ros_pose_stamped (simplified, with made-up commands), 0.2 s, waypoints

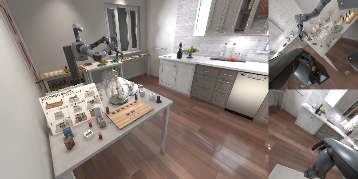R 569 -198 1189, -2 0 -100, 100 9 -2, 45, tips 17 5 124, 27 90 125, 6 44 75, -13 40 66. L 512 250 1244, 1 -1 -100, -10 99 -1, 45, tips 16 -15 124, 26 -76 125, 6 -76 125, -14 -43 57. Base. Camera 117 -1878 1524, 32 83 -45, 92 -39 -5
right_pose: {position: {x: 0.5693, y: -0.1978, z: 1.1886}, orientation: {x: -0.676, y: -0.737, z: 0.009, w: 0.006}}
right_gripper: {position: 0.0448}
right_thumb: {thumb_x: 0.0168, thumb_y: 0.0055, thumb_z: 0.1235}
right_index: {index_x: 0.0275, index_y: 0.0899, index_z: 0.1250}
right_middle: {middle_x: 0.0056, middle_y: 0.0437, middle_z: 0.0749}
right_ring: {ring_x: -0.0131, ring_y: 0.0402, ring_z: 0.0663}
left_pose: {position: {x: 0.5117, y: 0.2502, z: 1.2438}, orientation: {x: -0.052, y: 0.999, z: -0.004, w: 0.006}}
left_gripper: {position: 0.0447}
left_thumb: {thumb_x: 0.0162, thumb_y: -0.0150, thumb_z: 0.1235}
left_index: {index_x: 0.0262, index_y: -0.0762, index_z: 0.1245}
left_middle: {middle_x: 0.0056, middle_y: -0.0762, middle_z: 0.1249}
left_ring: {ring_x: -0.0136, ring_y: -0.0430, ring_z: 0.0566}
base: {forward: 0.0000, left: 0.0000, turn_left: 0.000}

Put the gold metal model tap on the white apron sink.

right_pose: {position: {x: 0.5727, y: -0.2512, z: 1.1788}, orientation: {x: -0.649, y: -0.760, z: 0.016, w: 0.015}}
right_gripper: {position: 0.0280}
right_thumb: {thumb_x: 0.0168, thumb_y: 0.0189, thumb_z: 0.1236}
right_index: {index_x: 0.0265, index_y: 0.0784, index_z: 0.1251}
right_middle: {middle_x: 0.0056, middle_y: 0.0437, middle_z: 0.0748}
right_ring: {ring_x: -0.0133, ring_y: 0.0399, ring_z: 0.0662}
left_pose: {position: {x: 0.5115, y: 0.2503, z: 1.2442}, orientation: {x: -0.052, y: 0.999, z: -0.004, w: 0.006}}
left_gripper: {position: 0.0299}
left_thumb: {thumb_x: 0.0182, thumb_y: -0.0363, thumb_z: 0.1195}
left_index: {index_x: 0.0253, index_y: -0.0650, index_z: 0.1226}
left_middle: {middle_x: 0.0056, middle_y: -0.0648, middle_z: 0.1215}
left_ring: {ring_x: -0.0134, ring_y: -0.0426, ring_z: 0.0566}
